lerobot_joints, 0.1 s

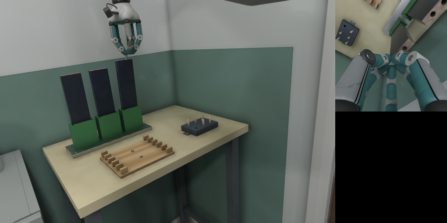R joints 35 56 63 0 62 5, 624 -396 302, 0 0 -100, 76 -65 0, 11, tips 0 -12 145, 12 -3 146, 9 13 148, -7 11 146, -12 -4 145. Torso joints 861. Base. Camera 86 246 337, 51 -80 -31, -86 -50 -10
{"j1.pos": 35.2, "j2.pos": 55.9, "j3.pos": 62.6, "j4.pos": 0.1, "j5.pos": 61.7, "j6.pos": 5.0, "grip.pos": 7, "thumb_x.pos": 0.0, "thumb_y.pos": -12.2, "thumb_z.pos": 144.9, "index_x.pos": 12.0, "index_y.pos": -2.7, "index_z.pos": 145.9, "middle_x.pos": 9.1, "middle_y.pos": 13.1, "middle_z.pos": 147.9, "ring_x.pos": -7.0, "ring_y.pos": 10.8, "ring_z.pos": 146.3, "little_x.pos": -11.6, "little_y.pos": -3.6, "little_z.pos": 145.4, "t1.pos": 860.9, "forward.pos": 0.0, "left.pos": 0.0, "turn_left.pos": 0.0}

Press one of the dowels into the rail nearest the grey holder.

{"j1.pos": 38.5, "j2.pos": 52.3, "j3.pos": 71.4, "j4.pos": 0.0, "j5.pos": 56.7, "j6.pos": 1.7, "grip.pos": 18, "thumb_x.pos": 0.0, "thumb_y.pos": -21.1, "thumb_z.pos": 145.9, "index_x.pos": 20.9, "index_y.pos": -6.9, "index_z.pos": 146.0, "middle_x.pos": 14.5, "middle_y.pos": 19.5, "middle_z.pos": 145.8, "ring_x.pos": -12.4, "ring_y.pos": 17.5, "ring_z.pos": 146.4, "little_x.pos": -19.2, "little_y.pos": -6.3, "little_z.pos": 146.0, "t1.pos": 861.0, "forward.pos": -0.2, "left.pos": 0.1, "turn_left.pos": 0.0}
